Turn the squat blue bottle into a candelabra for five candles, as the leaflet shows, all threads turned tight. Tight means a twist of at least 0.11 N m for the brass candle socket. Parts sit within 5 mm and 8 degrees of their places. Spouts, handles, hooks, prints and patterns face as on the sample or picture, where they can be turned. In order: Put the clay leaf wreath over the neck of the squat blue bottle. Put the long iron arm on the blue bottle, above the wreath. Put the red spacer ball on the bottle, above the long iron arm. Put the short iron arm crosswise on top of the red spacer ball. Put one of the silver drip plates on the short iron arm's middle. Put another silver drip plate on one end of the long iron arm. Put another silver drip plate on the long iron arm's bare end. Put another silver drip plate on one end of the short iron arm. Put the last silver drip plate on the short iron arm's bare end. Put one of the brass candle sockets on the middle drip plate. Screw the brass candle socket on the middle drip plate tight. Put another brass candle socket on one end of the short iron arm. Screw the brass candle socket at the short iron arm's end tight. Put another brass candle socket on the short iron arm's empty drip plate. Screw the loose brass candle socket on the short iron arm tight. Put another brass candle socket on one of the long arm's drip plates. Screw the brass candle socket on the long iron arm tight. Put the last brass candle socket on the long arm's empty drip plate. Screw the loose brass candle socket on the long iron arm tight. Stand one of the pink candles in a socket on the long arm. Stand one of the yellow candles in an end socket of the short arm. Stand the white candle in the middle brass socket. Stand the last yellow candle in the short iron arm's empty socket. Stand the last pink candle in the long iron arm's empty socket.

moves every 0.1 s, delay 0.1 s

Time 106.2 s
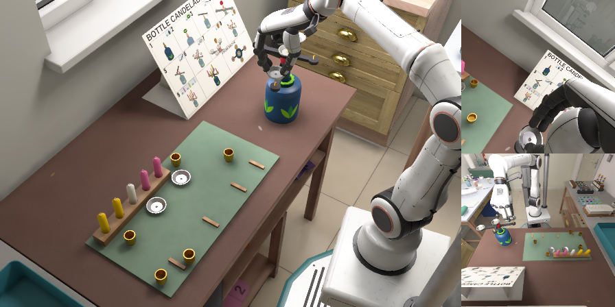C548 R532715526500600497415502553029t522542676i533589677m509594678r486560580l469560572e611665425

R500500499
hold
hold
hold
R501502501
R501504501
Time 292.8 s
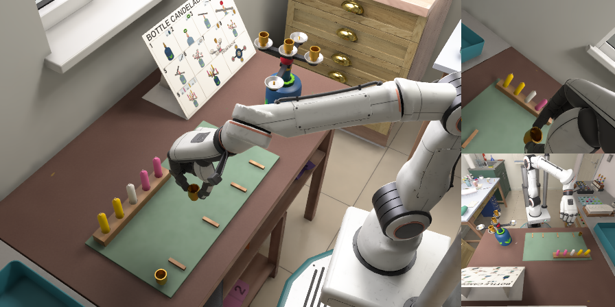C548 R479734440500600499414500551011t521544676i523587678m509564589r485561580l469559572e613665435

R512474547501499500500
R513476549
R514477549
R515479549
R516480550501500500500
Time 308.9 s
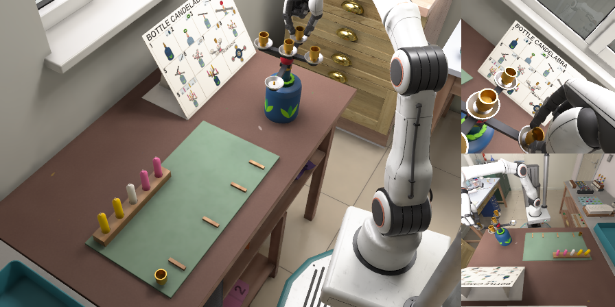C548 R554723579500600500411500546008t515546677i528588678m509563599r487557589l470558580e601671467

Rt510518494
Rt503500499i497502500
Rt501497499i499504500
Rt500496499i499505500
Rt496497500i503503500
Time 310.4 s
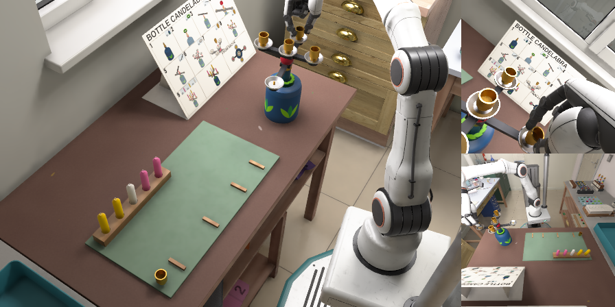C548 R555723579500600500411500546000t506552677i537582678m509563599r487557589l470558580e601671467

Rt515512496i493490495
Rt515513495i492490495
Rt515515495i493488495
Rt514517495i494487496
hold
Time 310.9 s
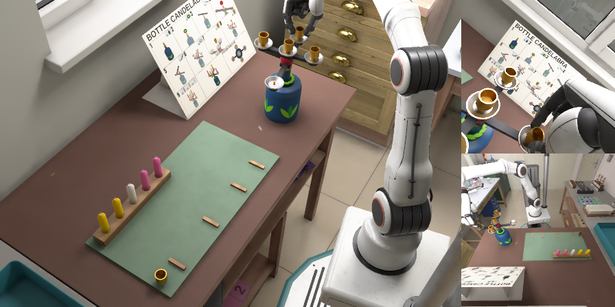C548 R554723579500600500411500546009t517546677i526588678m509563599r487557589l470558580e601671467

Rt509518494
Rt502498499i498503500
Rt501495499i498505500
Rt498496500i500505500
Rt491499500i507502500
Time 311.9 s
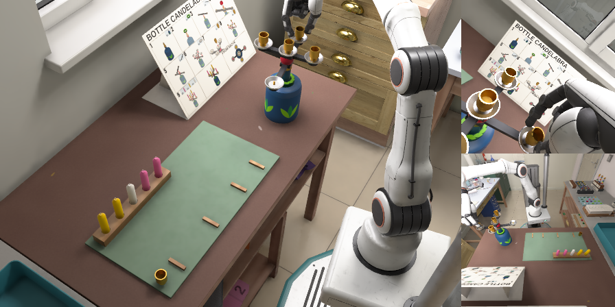C548 R554723579500600500411500546003t502550677i541586678m509563599r487557589l470558580e601671467

Rt512516498i492485496
Rt514511499i495491497
Ri495491496
Rt514511497i494492496
Rt515511497i493491496
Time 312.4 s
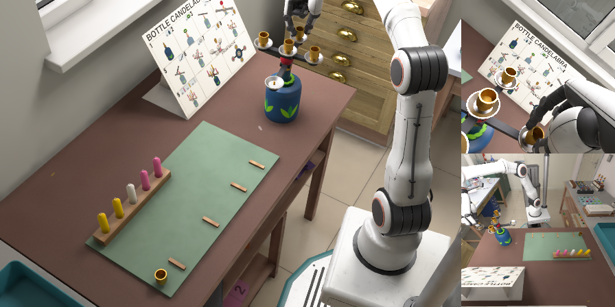C548 R555723579500600500411500546000t507551678i537582678m509563599r487557589l470558580e601671467

Rt516512495i493490495
Rt515514495i493488495
Rt514516494i494487495
R500499498t512517495i495486496
hold
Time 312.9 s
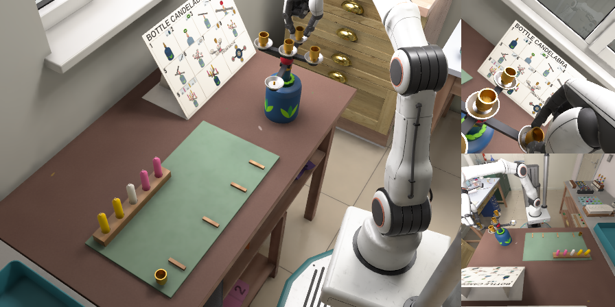C548 R554723579500600500411500546009t518545677i525588678m509563599r487557589l470558580e601671467

Rt504500499i498502500
Rt502497499i498505500
Rt501496500i499505500
Rt495498500i504503500
Rt486501500i512499500
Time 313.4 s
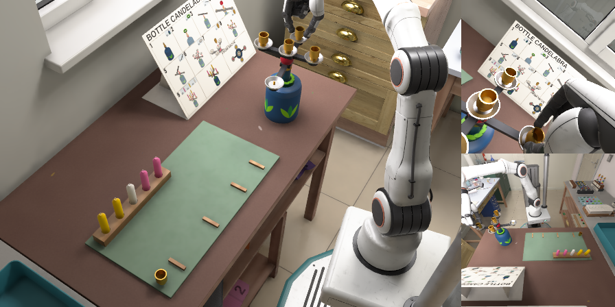C548 R554723579500600500411500546015t523542677i521594678m510563599r487557589l470558580e601671467

Rt481507500i517494500
Rt484509500i515491500
Rt494511499i506490499
Rt505513499i498488498
Rt512515498i493485496
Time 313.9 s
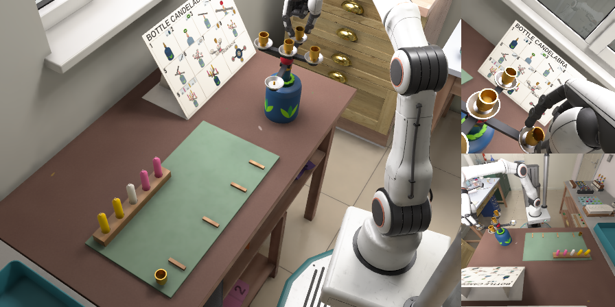C548 R554723579500600500411500546001t502551677i540583678m509563599r487557589l470558580e601671467

Rt514511499i494490497
Rt514510499
Rt514510498i494491496
Rt514511497i493491496
Rt515512496i493490495
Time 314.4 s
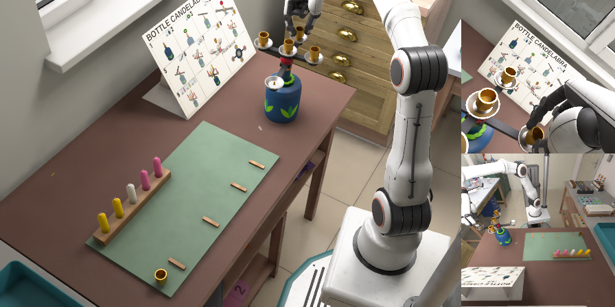C548 R555723579500600500411500546002t508550677i536583678m509563599r487557589l470558580e601671467

Rt515514495i493489495
Rt515515495i493488495
Rt514516494i494486495
Rt512518494
Rt504501499i497501500
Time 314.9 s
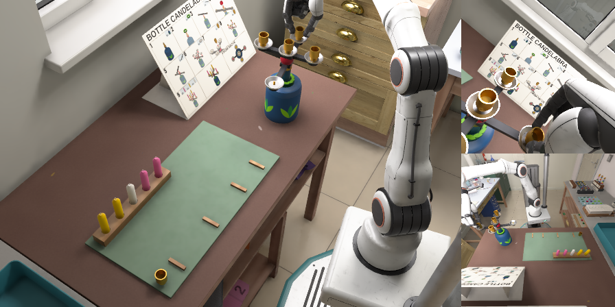C548 R554723579500600500411500546010t521545677i523589678m509563599r487557589l470558580e601671467

Rt502498499i499504500
Rt501496500i499505500
Rt497497500i502503500
Rt489499500i509501500
Rt482505500i515496500
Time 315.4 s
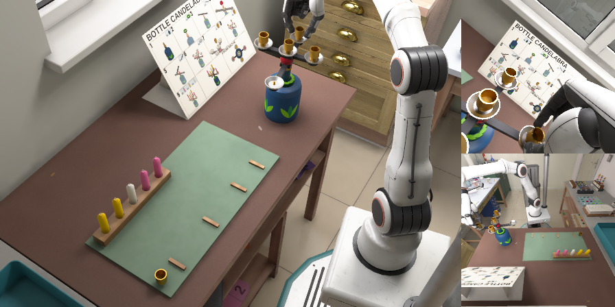C548 R554723579500600500411500546016t522542677i523594678m509563599r487557589l470558580e601671467

Rt482509500i517492500
Rt489510500i510491500
Rt501512499i501489498
Rt510514498i494486496
Rt513515498i493485496
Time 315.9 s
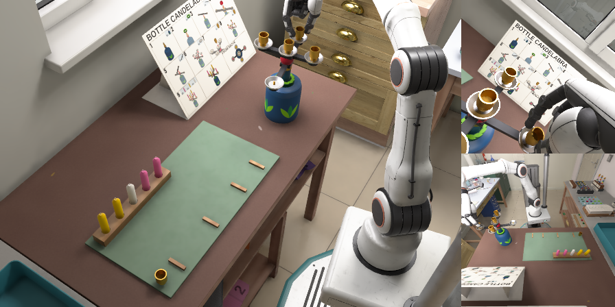C548 R555723579500600500411500546000t503552677i540581677m509563599r487557589l470558580e601671467

Rt513510499i494491497
Rt514510499i494491497
Rt515510498i494491496
Rt515512496i493490495
Rt515513495i492490495
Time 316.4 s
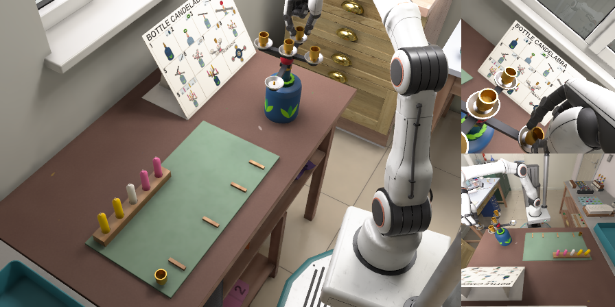C548 R555723579500600500411500546003t509549678i535584678m509563599r487557589l470558580e601671467

Rt515515495i493489495
Rt514516494i494487495
Rt512518494i496486495
hold
Rt503499499i498502500
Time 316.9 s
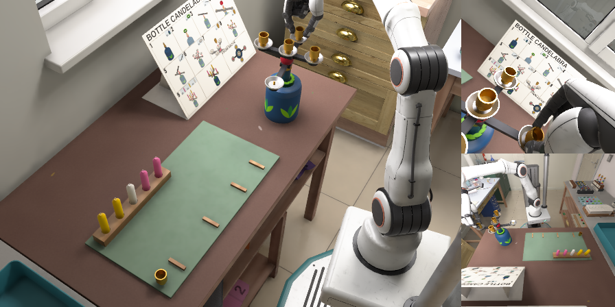C548 R554723579500600500411500546009t522546677i523589678m509563599r487557589l470558580e601671467

Rt501496499i499505500
Rt499496500
Rt493498500i506503500
Rt485502500i513498500
Rt481508500i517493500
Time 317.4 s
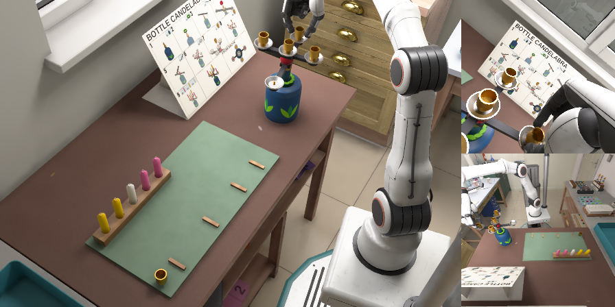C548 R554723579500600500411500546016t519541677i525594678m509563599r487557589l470558580e601671467

Rt485510500i513491500
Rt496511499i505490499
Rt507513499i497487498
Rt512515498i492485496
Rt514511499i494491497
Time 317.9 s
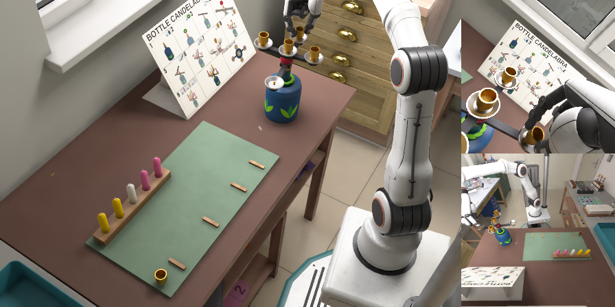C548 R555723579500600500411500546000t504552677i539580677m509563599r487557589l470558580e601671467

Ri495492497
Rt515511498i495492496
Rt515511497i494491496
Rt515512496i492490495
Rt515514495i492489495
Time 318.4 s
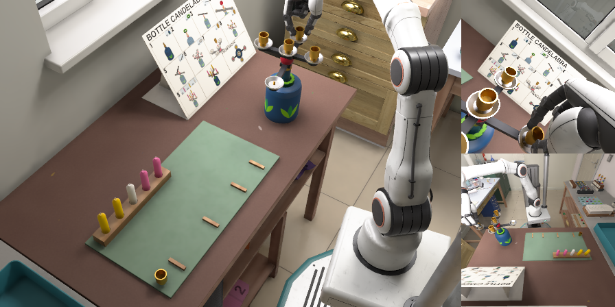C548 R555723579500600500411500546004t510549677i534585678m509563599r487557589l470558580e601671467

Rt515515495i493487495
Rt513517494i495486495
Rt511518494
Rt504500499i497501500
Rt502497499i499504500
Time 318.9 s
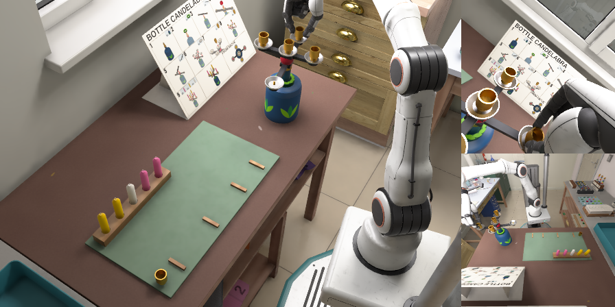C548 R554723579500600500411500546010t522545677i522589678m509563599r487557589l470558580e601671467

Rt501496499i499505500
Rt496497500i503503500
Rt488500500i511500500
Rt482506500i517495500
Rt483510500i516491500
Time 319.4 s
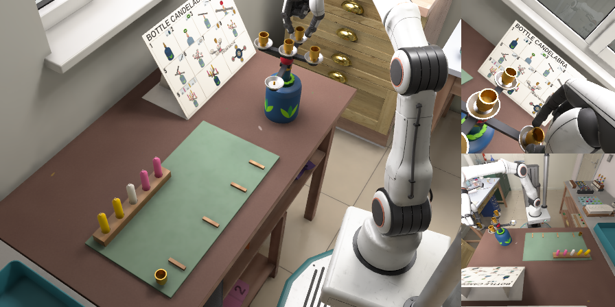C548 R554723579500600500411500546015t515542676i529593678m509563599r487557589l470558580e601671467

R500500499t491510500i508491499
Rt502512499i498489498
Rt510515498i493486496
Rt512515498i493486496
Rt514510499i495491497
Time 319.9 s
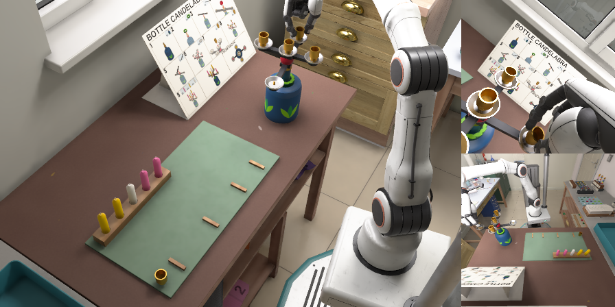C548 R555723579500600500411500546000t504553676i538581677m509563599r487557589l470558580e601671467

Rt515510499i495492497
Rt515510497i494491496
Rt515512496i493490495
Rt516513495i493489495
Rt516515495i493488495
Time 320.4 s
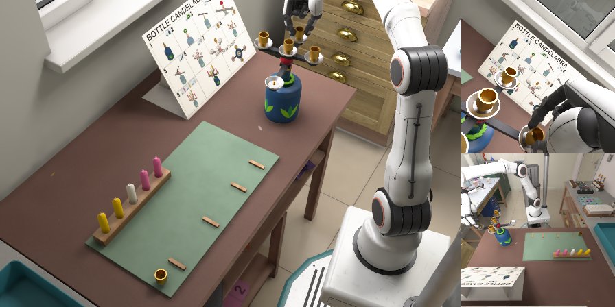C548 R554723579500600500411500546005t510548677i532586678m509563599r487557589l470558580e601671467

Rt514516495i493487496
Rt512518495
hold
Rt502499499i499503500
R500499498t500496499i499505500
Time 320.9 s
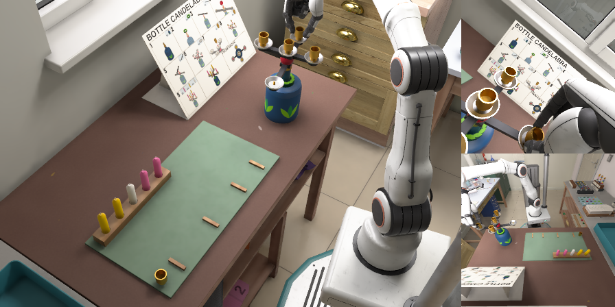C548 R554723579500600500411500546010t523545677i522589678m509563599r487557589l470558580e601671467

Rt498496499i501505499
Rt491499500i507502500
Rt484503500i515497500
Rt481508500i517492500
Rt488510500i512491500
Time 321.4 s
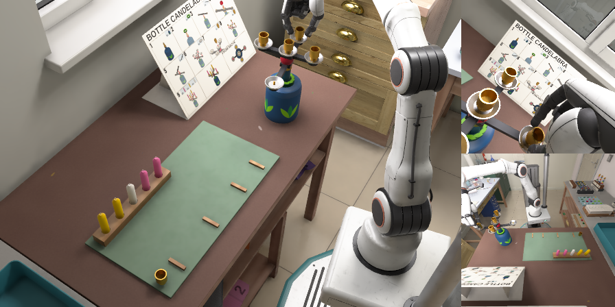C548 R554723579500600500411500546013t510544677i533592678m509563599r487557589l470558580e601671467

Rt498511500i502490499
Rt508514499i495487497
Rt512516498i492485496
Rt514510499i495491497
Rt514510498i495491497
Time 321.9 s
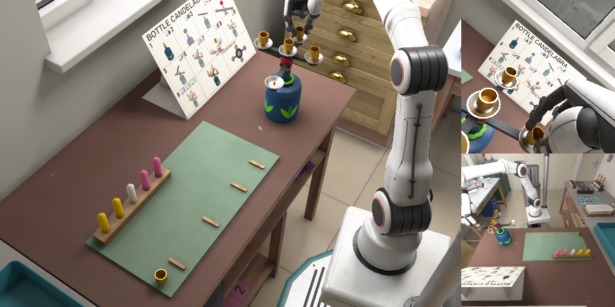C548 R555723579500600500411500546000t504553677i537581678m509563599r487557589l470558580e601671467

Rt515510497i495491496
Rt514512496i493491495
Rt515513496i493490495
Rt515514495i493489495
Rt514516495i493487496
